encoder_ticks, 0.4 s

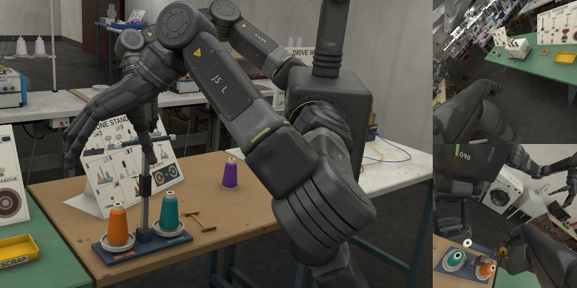R joints 123 21 -126 82 -17 71 89, 422 -46 355, 0 0 -100, -58 81 0, 16, tips 15 30 124, 24 61 125, 6 61 125, -10 43 56, -22 41 51. L joints 115 90 -74 121 84 -100 43, 332 433 452, 0 -1 -100, -96 -29 1, 96, tips 15 12 123, 21 -106 124, 4 -106 125, -13 -107 122, -28 -104 102. Torso joints 378. Base. Camera 93 1070 711, 12 -94 -32, -99 -15 7
3449,2287,613,2981,1859,2861,3062,16,15,30,124,24,61,125,6,61,125,-10,43,56,-22,41,51,3354,3078,1210,3422,3006,914,2542,96,15,12,123,21,-106,124,4,-106,125,-13,-107,122,-28,-104,102,378,0,0,2048

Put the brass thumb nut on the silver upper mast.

3439,2288,611,2985,1856,2853,3060,1,17,47,119,22,51,121,6,54,122,-10,43,56,-21,41,52,3354,3078,1210,3422,3006,915,2541,96,15,12,123,21,-106,124,4,-106,125,-13,-107,122,-28,-104,102,378,0,0,2048
